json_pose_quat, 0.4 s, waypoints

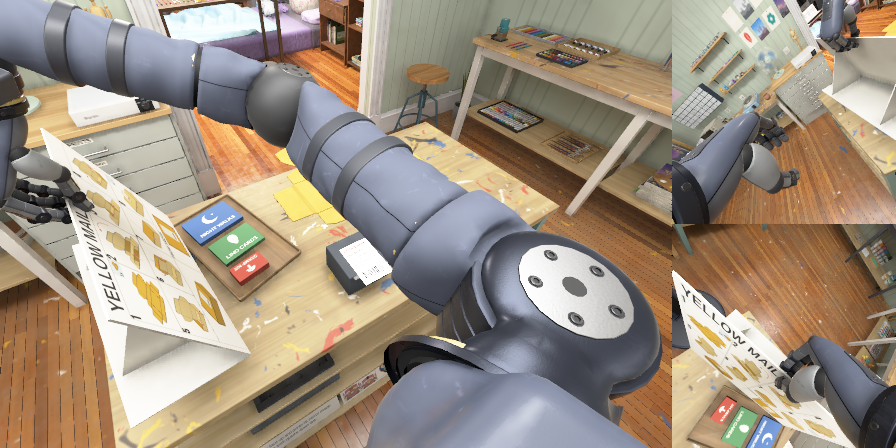R 570 -56 374, -1 -41 -91, 1 91 -41, 0, tips 16 42 123, 20 54 125, 4 52 124, -13 50 122, -27 51 108. L 416 281 415, 20 -5 -98, -95 25 -21, 45, tips 15 -17 124, 21 -77 125, 4 -77 126, -12 -77 122, -27 -80 109. Base. Head -48 47. Camera 104 -59 673, 46 -51 -73, -74 -67 0
{"right": {"position": [0.570, -0.056, 0.374], "rotation": [0.006, -0.004, -0.978, 0.209], "gripper": 0.000, "thumb": [0.016, 0.042, 0.123], "index": [0.020, 0.054, 0.125], "middle": [0.004, 0.052, 0.124], "ring": [-0.013, 0.050, 0.122], "little": [-0.027, 0.051, 0.108]}, "left": {"position": [0.416, 0.281, 0.415], "rotation": [0.064, -0.606, 0.789, -0.082], "gripper": 0.045, "thumb": [0.015, -0.017, 0.124], "index": [0.021, -0.077, 0.125], "middle": [0.004, -0.077, 0.126], "ring": [-0.012, -0.077, 0.122], "little": [-0.027, -0.080, 0.109]}, "base": [0.000, 0.000, 0.000], "head": [-0.838, 0.819]}

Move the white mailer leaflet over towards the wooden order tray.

{"right": {"position": [0.584, -0.018, 0.332], "rotation": [-0.009, 0.043, -0.978, 0.206], "thumb": [0.017, 0.079, 0.101], "index": [0.019, 0.029, 0.111], "middle": [0.005, 0.043, 0.119], "ring": [-0.012, 0.046, 0.120]}, "left": {"position": [0.415, 0.281, 0.415], "rotation": [0.064, -0.606, 0.789, -0.083], "index": [0.021, -0.077, 0.126], "middle": [0.004, -0.077, 0.125]}, "head": [-0.837, 0.819]}
